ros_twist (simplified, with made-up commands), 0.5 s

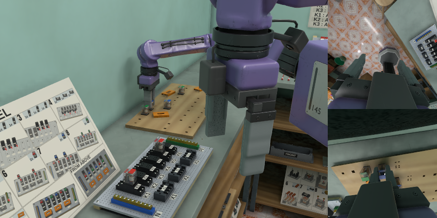R 437 -615 41, 0 0 -100, -60 -80 0, 20. L 542 249 330, 0 0 -100, 0 -100 0, 94. Camera 743 604 549, -26 -88 -39, -96 29 1

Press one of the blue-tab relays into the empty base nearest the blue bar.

right_twist: {linear: {x: 0.017, y: 0.053, z: 0.142}, angular: {x: 0.00, y: 0.00, z: 0.00}}
right_gripper: {position: 0.000}
left_twist: {linear: {x: 0.000, y: 0.000, z: 0.000}, angular: {x: 0.00, y: 0.00, z: 0.00}}
left_gripper: {position: 0.094}
